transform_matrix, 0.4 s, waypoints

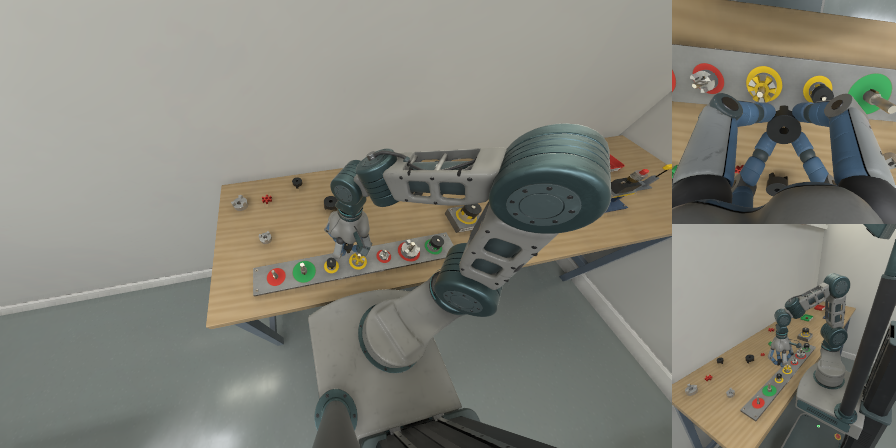R 320 46 93, 1 0 -100, 64 77 1, 33, tips 0 -27 156, 27 0 156, 0 25 156, -25 0 157. Base. Head -12 56. Camera 8 147 686, 55 -12 -83, -21 -98 0
matrix: -0.769 0.640 0.010 0.320 0.640 0.769 0.005 0.046 -0.005 0.010 -1.000 0.093; gripper: 0.033; thumb: 0.000 -0.027 0.156; index: 0.027 0.000 0.156; middle: 0.000 0.025 0.156; ring: -0.025 0.000 0.157
base: 0.000 0.000 0.000
head: -0.215 0.979

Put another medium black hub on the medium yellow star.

matrix: -0.701 0.713 -0.003 0.294 0.713 0.701 -0.004 0.013 -0.001 -0.005 -1.000 0.085; gripper: 0.019; thumb: 0.000 -0.017 0.152; index: 0.010 0.000 0.149; middle: 0.000 0.009 0.149; ring: -0.008 0.000 0.148
head: -0.212 0.976
